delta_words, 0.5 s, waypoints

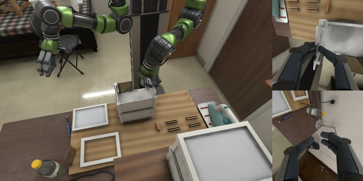R -388 455 437, -19 60 -77, 13 -77 -63, 17, tips 0 -18 145, 12 16 146, -12 16 147. L 76 594 474, 24 97 6, -95 25 -19, 0, tips 0 8 144, 12 -7 145, -12 -6 146. Base. Camera 842, -1 80 60, 100 1 0

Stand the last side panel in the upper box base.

R right 0t500500500i500500500m500500500 L down 33 tipaway 0t500475485i500524486m500525486 B500500500
